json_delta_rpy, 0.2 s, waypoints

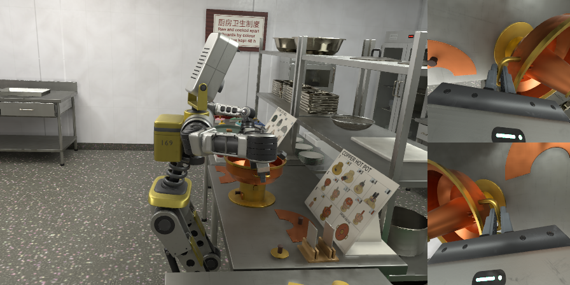R 324 -58 163, 18 44 -88, 9 -90 -43, 10. L 289 269 164, 2 -42 -91, 10 -90 42, 10. Base. Camera 110 -1441 690, 0 96 -27, 100 1 5

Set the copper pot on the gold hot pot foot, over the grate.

{"right": {"position": {"x": -1.5, "y": 0.1, "z": -7.1}, "rotation": {"roll": 0.2, "pitch": -0.1, "yaw": -0.1}, "grip": 0.00}, "left": {"position": {"x": 0.0, "y": 0.0, "z": -6.6}, "rotation": {"roll": -0.1, "pitch": 0.0, "yaw": 0.0}, "grip": 0.00}, "base": {"forward": -0.2, "left": 0.0, "turn_left": 0.0}}
